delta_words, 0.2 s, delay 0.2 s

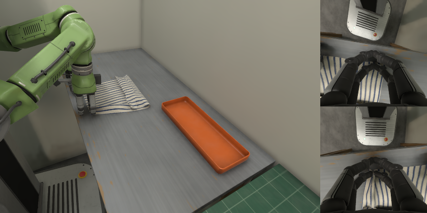R -226 433 512, -8 100 -4, -42 0 91, 0, tips 18 -4 147, 18 5 147, -18 6 144, -18 -9 144. L -299 430 640, -7 100 -5, -61 0 79, 0, tips 18 3 147, 18 -6 148, -18 -4 147, -18 6 147. Base. Camera 448, 5 61 79, 100 -7 0

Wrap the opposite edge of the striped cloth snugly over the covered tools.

R down 2 near 1 tipaway 0t500529480i500456466m500465476r500535477 L up 3 open 1t500471480i500544466m500542466r500457467 B500500500
